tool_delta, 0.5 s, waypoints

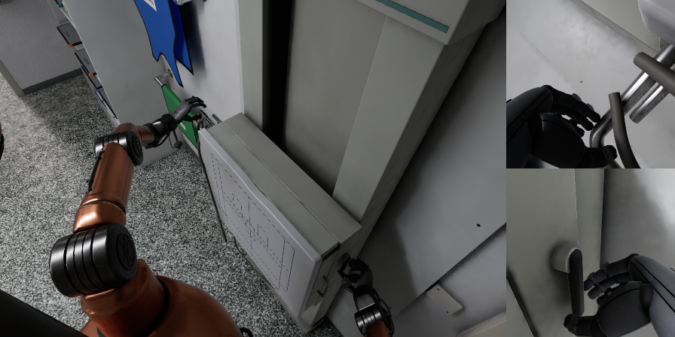R 266 984 387, -47 67 58, 78 0 63, 31, tips 13 18 104, 18 61 105, 3 61 105, -10 61 102. L -209 819 924, 62 54 57, -39 84 -37, 30, tips 13 -18 104, 18 -61 105, 4 -61 105, -10 -61 102. Camera 2081, -2 78 62, 100 2 0

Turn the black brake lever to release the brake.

R500501510501502499485t500507500i500490500m500490500r500489500 L502500506500500500486t500494500i500508500m500510500r500510500
